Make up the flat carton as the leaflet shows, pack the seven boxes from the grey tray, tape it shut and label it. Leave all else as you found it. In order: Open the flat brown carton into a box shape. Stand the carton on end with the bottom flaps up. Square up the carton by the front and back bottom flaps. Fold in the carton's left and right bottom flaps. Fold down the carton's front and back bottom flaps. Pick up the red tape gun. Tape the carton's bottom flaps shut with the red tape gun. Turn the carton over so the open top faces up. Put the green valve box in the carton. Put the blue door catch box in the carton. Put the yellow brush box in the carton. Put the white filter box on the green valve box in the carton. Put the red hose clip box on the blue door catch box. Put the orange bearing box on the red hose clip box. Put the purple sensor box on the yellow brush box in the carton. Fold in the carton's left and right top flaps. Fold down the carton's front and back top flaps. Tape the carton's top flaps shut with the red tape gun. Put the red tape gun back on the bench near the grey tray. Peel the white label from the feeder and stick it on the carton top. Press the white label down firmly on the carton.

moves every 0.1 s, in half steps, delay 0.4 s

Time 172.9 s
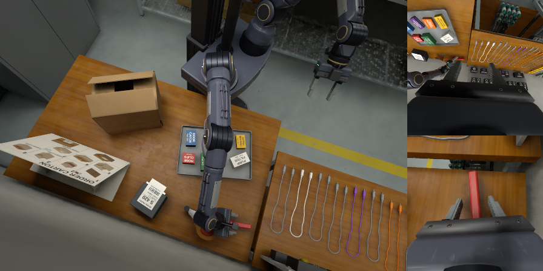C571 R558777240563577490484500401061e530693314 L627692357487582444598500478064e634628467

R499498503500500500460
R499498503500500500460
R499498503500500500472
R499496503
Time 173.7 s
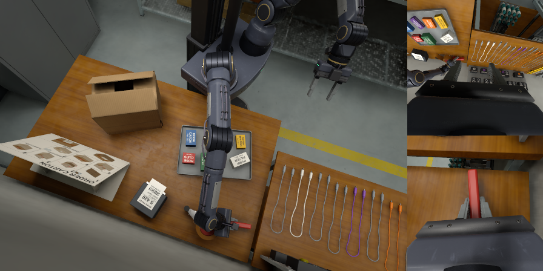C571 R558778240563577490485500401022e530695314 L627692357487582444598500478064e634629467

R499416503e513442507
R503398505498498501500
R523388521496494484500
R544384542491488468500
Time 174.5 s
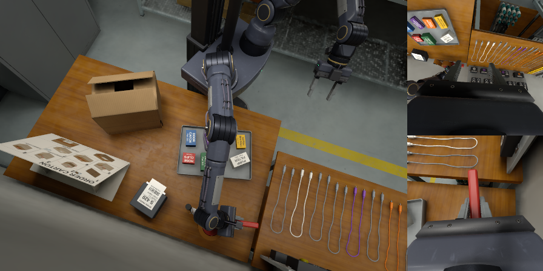C571 R561753243571570490487499401022e530678317 L627692357487582444598500478064e634629467

R552380551488490458500
R552382551489492460500e492456530
R551384549489492460500e496458530
R552380551489494460500e494460531
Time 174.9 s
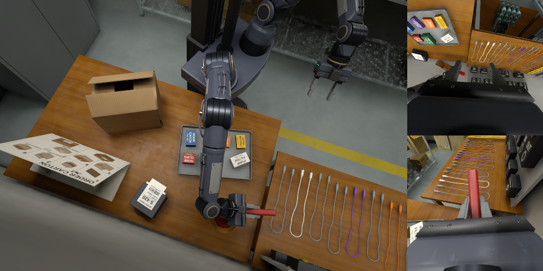C571 R575725255591540493495494400022e524660326 L627692357487582444598500478064e634629467

R547384551490496462500
R548380553489496460500
R547382551490498462500
R547380551490498462500
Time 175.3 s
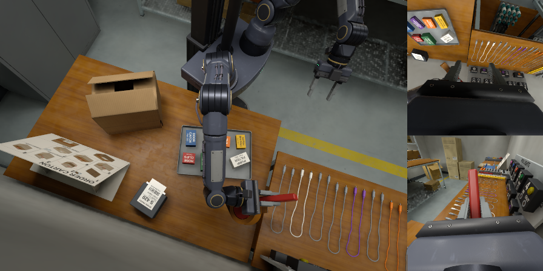C571 R585703264599514496497488401022e522652331 L627692357487582444598500478064e634628467

R545384551493500463500
R544384549493502463500
R545382551493504463500
R545384551496504464500
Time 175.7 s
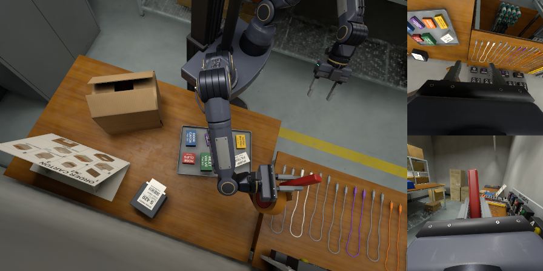C571 R596674276598480498494482402022e521643340 L627692357487582444598500478064e634629467

R545384551498504467500
R544398549499504473500 L499498503500500500520
R545436551499504478500 L495498503500498500500
R539484545499504482500 L493498504
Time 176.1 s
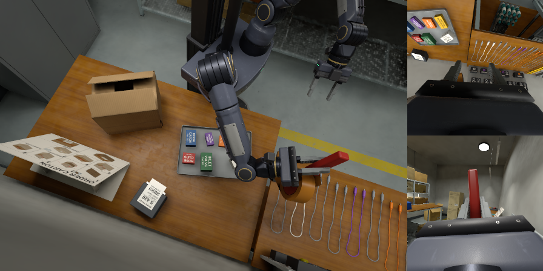C571 R605653285590456497488481403022e521638345 L627692357487582444598500478064e634629467

R522502527499504489500
hold
hold
hold
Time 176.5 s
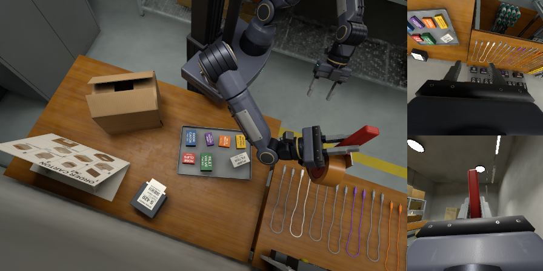C571 R615636296578438494480484403022e523634350 L626692357488582444598500479071e634628467

hold
hold
B499500498
B498498493
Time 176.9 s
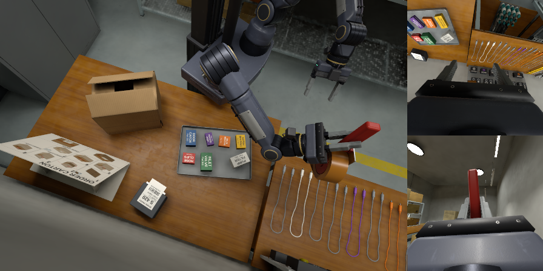C571 R616637297577437494479484403022e524634350 L626692357488582444598500479084e634628467

B496497484
B493495475
B490493467
B488492460
B486491453
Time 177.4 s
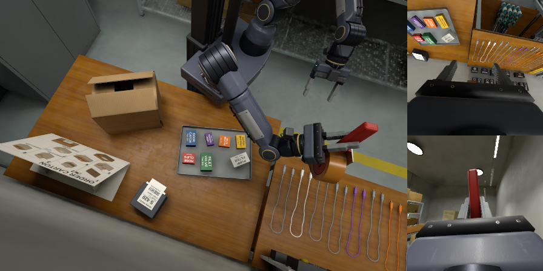C571 R614637296577437493478484404022e522635350 L624692356487582444597500477084e633628466

B484490446
B482488438
B481488434
B480487430
